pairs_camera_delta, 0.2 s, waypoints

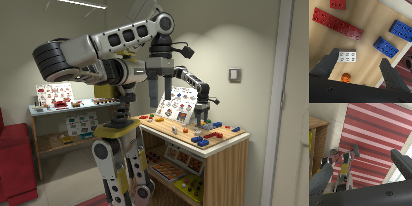R 21 -10 551, 2 98 18, -38 18 -91, 110. L 296 119 1136, 2 98 18, -65 15 -74, 78. Base. Camera 442, -2 -98 -18

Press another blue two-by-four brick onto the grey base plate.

R: position x=+0 y=+0 z=+0 | L: position x=-31 y=+14 z=-38 rotation rx=+0.4 ry=+13.2 rz=+2.7 | base forward=+0 left=+0 turn_left=+0.0
